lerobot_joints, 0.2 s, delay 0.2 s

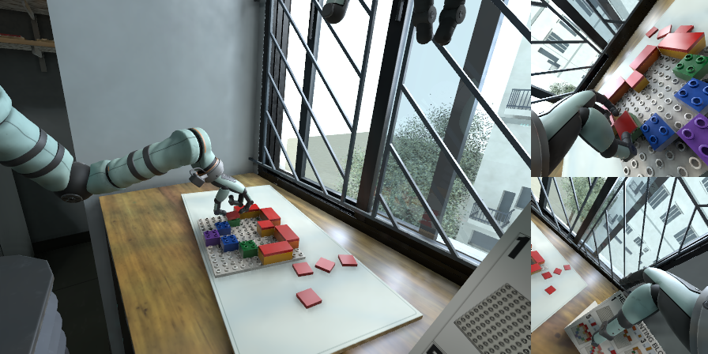R joints 128 79 -79 118 -119 102 -143, 470 -170 402, 0 0 -100, 100 0 0, 81, tips 13 -10 103, 18 89 104, 3 90 105. L joints 28 36 -12 112 56 -98 54, 528 248 40, 0 1 -100, -99 11 1, 20, tips 14 -16 91, 14 -61 92, 5 -37 54. Torso joints 188. Camera 296 -316 356, 46 82 -33, 88 -48 5
{"right_j1.pos": 128.4, "right_j2.pos": 78.6, "right_j3.pos": -78.7, "right_j4.pos": 118.2, "right_j5.pos": -119.2, "right_j6.pos": 101.7, "right_j7.pos": -142.6, "right_grip.pos": 100, "right_thumb_x.pos": 12.6, "right_thumb_y.pos": -10.3, "right_thumb_z.pos": 103.3, "right_index_x.pos": 17.8, "right_index_y.pos": 89.0, "right_index_z.pos": 104.3, "right_middle_x.pos": 3.4, "right_middle_y.pos": 89.6, "right_middle_z.pos": 105.3, "left_j1.pos": 28.0, "left_j2.pos": 36.4, "left_j3.pos": -12.4, "left_j4.pos": 112.0, "left_j5.pos": 56.4, "left_j6.pos": -97.9, "left_j7.pos": 54.5, "left_grip.pos": 25, "left_thumb_x.pos": 13.8, "left_thumb_y.pos": -16.1, "left_thumb_z.pos": 90.8, "left_index_x.pos": 14.2, "left_index_y.pos": -60.8, "left_index_z.pos": 91.6, "left_middle_x.pos": 5.4, "left_middle_y.pos": -36.5, "left_middle_z.pos": 53.9, "t1.pos": 187.9}

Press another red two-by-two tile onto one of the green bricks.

{"right_j1.pos": 128.4, "right_j2.pos": 78.6, "right_j3.pos": -78.7, "right_j4.pos": 118.2, "right_j5.pos": -119.2, "right_j6.pos": 101.7, "right_j7.pos": -142.6, "right_grip.pos": 100, "right_thumb_x.pos": 12.6, "right_thumb_y.pos": -10.3, "right_thumb_z.pos": 103.3, "right_index_x.pos": 17.8, "right_index_y.pos": 89.0, "right_index_z.pos": 104.3, "right_middle_x.pos": 3.4, "right_middle_y.pos": 89.6, "right_middle_z.pos": 105.3, "left_j1.pos": 28.2, "left_j2.pos": 36.8, "left_j3.pos": -12.0, "left_j4.pos": 113.2, "left_j5.pos": 57.6, "left_j6.pos": -99.6, "left_j7.pos": 55.5, "left_grip.pos": 13, "left_thumb_x.pos": 13.9, "left_thumb_y.pos": -22.5, "left_thumb_z.pos": 90.8, "left_index_x.pos": 14.2, "left_index_y.pos": -53.1, "left_index_z.pos": 91.6, "left_middle_x.pos": 5.4, "left_middle_y.pos": -36.5, "left_middle_z.pos": 62.9, "t1.pos": 188.0}
